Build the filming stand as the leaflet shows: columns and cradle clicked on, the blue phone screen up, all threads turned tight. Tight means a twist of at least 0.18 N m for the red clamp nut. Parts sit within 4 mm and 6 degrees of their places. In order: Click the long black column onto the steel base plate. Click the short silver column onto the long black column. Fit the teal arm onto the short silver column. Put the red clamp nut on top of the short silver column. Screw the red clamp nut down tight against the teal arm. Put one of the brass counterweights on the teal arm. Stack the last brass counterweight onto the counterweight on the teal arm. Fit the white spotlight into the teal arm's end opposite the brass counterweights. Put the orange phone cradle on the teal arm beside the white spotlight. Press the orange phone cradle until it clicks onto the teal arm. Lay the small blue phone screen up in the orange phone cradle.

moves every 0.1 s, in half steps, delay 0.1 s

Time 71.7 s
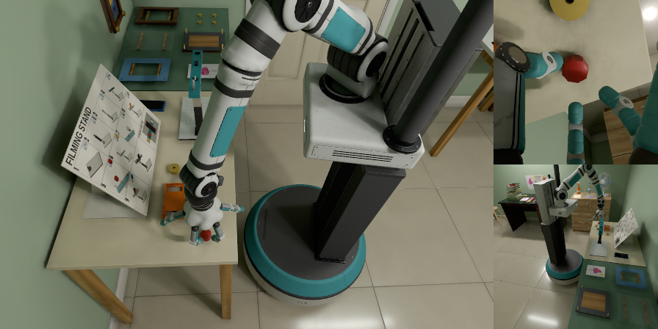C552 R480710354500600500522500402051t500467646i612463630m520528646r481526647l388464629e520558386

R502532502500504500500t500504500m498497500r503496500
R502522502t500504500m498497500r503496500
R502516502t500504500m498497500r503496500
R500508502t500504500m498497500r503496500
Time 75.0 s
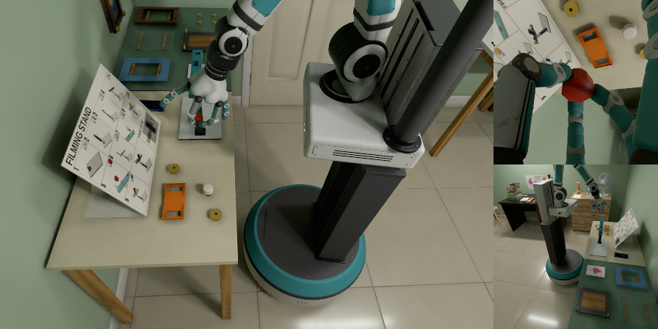C552 R472651416463593494519502402026t500479645i590471645m513518645r489516646l411471645e570523430

R485448599511502479500
R483454601508502471500
R483460603506502468500
R483472605504502466500
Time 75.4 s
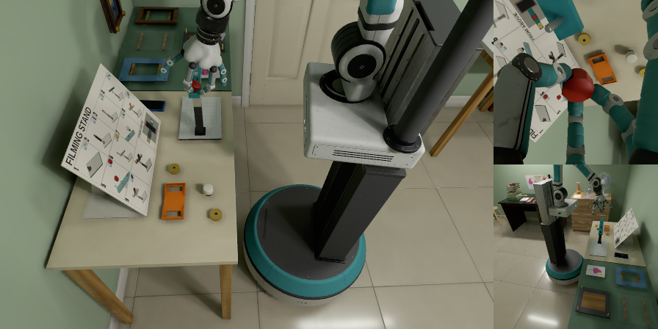C552 R470642435474597500519505402026t500479645i590471645m513518645r489516646l411471645e569523431

R483486605500502468500
R484516593498500474500
R489540573499500482500
R497550540499500490500
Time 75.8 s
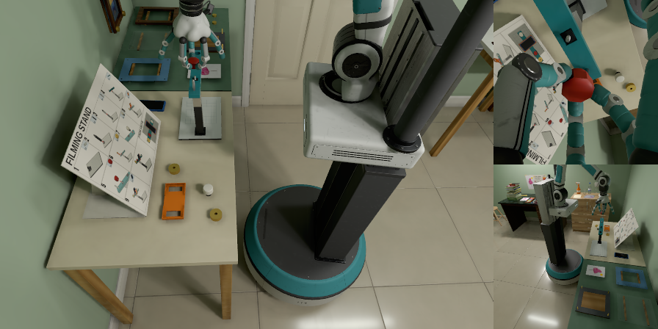C552 R466641458498600499519500402026t500479645i590471645m513518645r489516646l411471645e551526437

R501544514t500519489i499500500m488485490r513485489l501501500
R502526502t500517490m489487491r511487490
Rt500515492m490489493r510488492
hold
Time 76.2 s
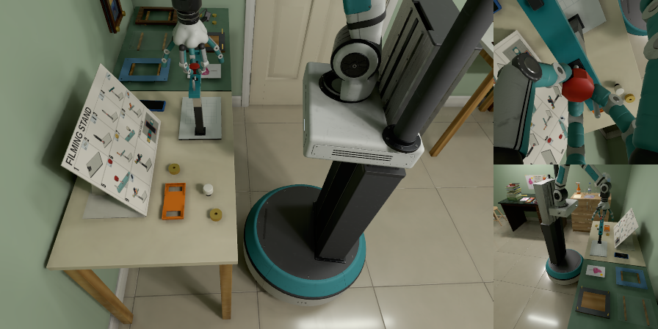C552 R466649461501600499519499402026t500479645i589471645m513519646r488516646l412471645e546528439

hold
R502500502
R502506502502500502500
R502510500
R500510500
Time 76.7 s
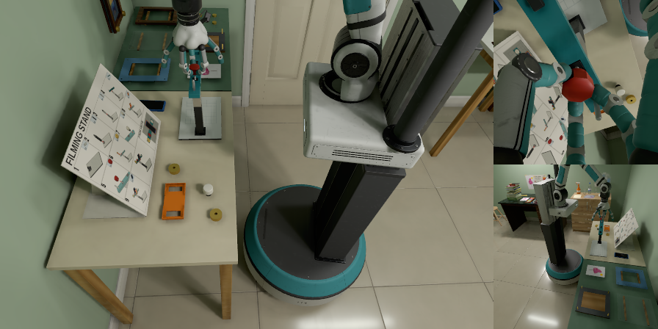C552 R466650461500600500519500402027t500479646i589471645m513519646r488516646l412472645e546528439

R502508500
R502508502
R504508502
R502510502
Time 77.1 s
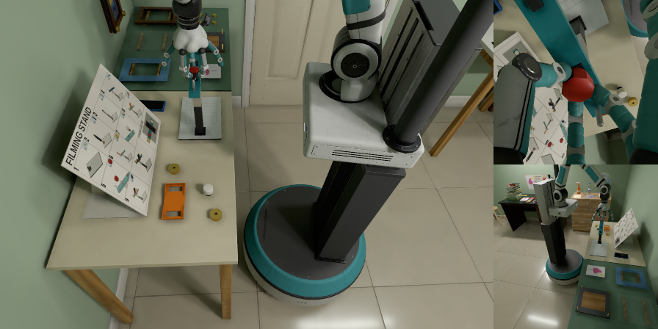C552 R466652461500600500519500402027t500479646i589471645m513519646r488516646l412472645e544529439

R502510500m490487492r511488492
R502498502t500518490m489485491r513486490
R504498502t500520489m488485490r513485489
hold
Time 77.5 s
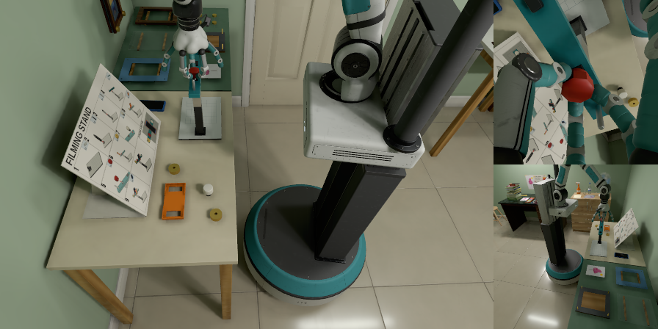C552 R465652461500600500519500402026t500479645i589471645m513519646r489516646l412472645e544529439

hold
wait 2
Rt500518490m488486490r512486490
R502502500t500517491m489486491
R502506500t500519488m488485489r513485489
